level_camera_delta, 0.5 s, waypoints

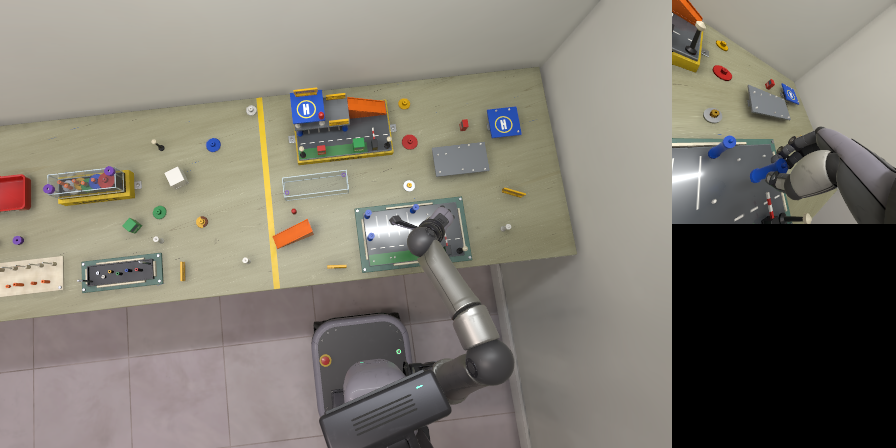R 262 1201 205, 4 100 1, 71 -4 71, 6, tips 13 30 104, 20 50 105, 5 46 105, -8 35 48. Base. Camera 1319, 0 99 16, 100 0 0

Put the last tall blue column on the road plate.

R466540483499486500494t500507498i499496499m500495498r499501499 B500500500
